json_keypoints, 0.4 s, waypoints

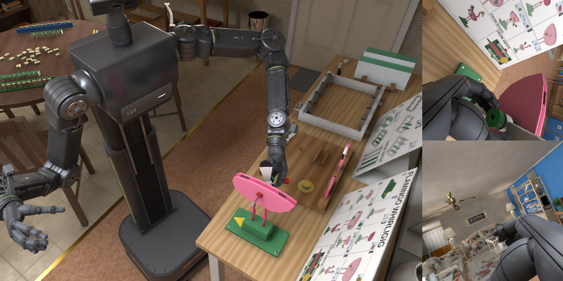R 345 -409 384, 67 70 -24, 73 -58 35, 81, tips 13 -10 103, 18 89 104, 3 90 105, -11 90 102, -24 88 86. L 532 137 220, 22 -97 3, -55 -10 83, 35, tips 13 -16 105, 20 -63 106, 5 -63 105, -8 -33 55, -18 -33 50. Base. Camera 868 -387 981, -54 47 -70, 69 73 -4
{"right": {"points": [264.5, -493.4, 412.8, 308.1, -379.7, 366.9, 381.9, -438.3, 402.1], "thumb": [12.5, -10.3, 103.3], "index": [17.8, 89.0, 104.3], "middle": [3.3, 89.6, 105.3], "ring": [-10.6, 89.9, 102.2], "little": [-23.6, 87.8, 85.8]}, "left": {"points": [504.9, 253.6, 216.4, 516.6, 133.8, 242.3, 546.6, 139.5, 196.7], "thumb": [12.6, -15.8, 104.7], "index": [19.7, -63.2, 105.7], "middle": [4.9, -63.3, 105.3], "ring": [-8.4, -33.4, 55.5], "little": [-18.1, -33.1, 50.0]}, "base": [0.0, 0.0, 0.000]}

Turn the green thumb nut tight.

{"right": {"points": [264.6, -493.4, 412.9, 308.2, -379.8, 367.0, 382.0, -438.3, 402.3]}, "left": {"points": [505.9, 256.3, 218.9, 526.7, 137.9, 245.5, 539.5, 140.9, 192.1], "thumb": [12.7, -16.2, 104.6], "index": [19.7, -62.4, 105.6], "middle": [5.8, -63.6, 105.1], "ring": [-8.4, -33.4, 54.9], "little": [-18.0, -33.1, 50.1]}, "base": [0.3, -0.5, -0.001]}
